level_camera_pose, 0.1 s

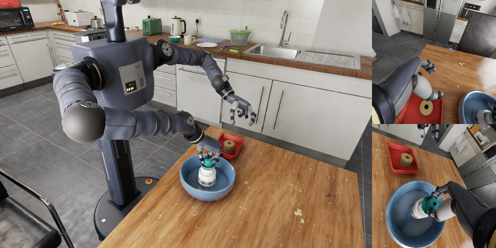R 87 568 662, 0 100 0, 97 0 25, 23, tips 15 27 124, 25 65 125, 7 65 125, -10 43 56, -22 42 51. L 251 508 849, -5 71 -70, -100 0 6, 59, tips 15 -10 125, 24 -84 126, 6 -84 125, -10 -41 66, -22 -40 59. Base. Camera 689, 0 52 85, 100 0 0
R522642415500600500597500525023t500500500i500500500m500500500r500500500l500500500 L563627462495571430400500506059t500500500i500500500m500500500r500500500l500500500 B500500500

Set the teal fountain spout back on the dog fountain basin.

R522642415500600500599500511008t503521494i498489497m500492497 Lt500501500m500499500
